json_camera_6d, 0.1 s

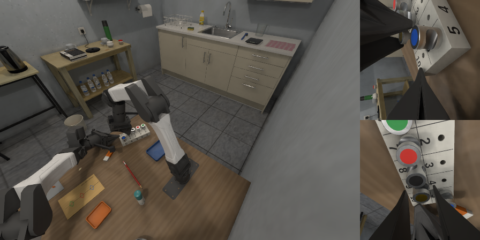R -286 60 794, -22 78 59, 52 60 -61, 35. L -340 89 791, 42 -28 86, -19 90 39, 0. Camera 649, 0 -71 -70
{"right": {"position": [-0.286, 0.060, 0.794], "rotation": [0.827, -0.171, 0.536, 0.518, 0.603, -0.607], "gripper": 0.035}, "left": {"position": [-0.340, 0.089, 0.791], "rotation": [0.888, 0.325, -0.326, -0.189, 0.903, 0.387], "gripper": 0.000}}

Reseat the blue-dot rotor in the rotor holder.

{"right": {"position": [-0.286, 0.057, 0.792], "rotation": [0.826, -0.171, 0.537, 0.518, 0.603, -0.606], "gripper": 0.035}, "left": {"position": [-0.340, 0.089, 0.791], "rotation": [0.888, 0.325, -0.326, -0.189, 0.903, 0.387], "gripper": 0.000}}
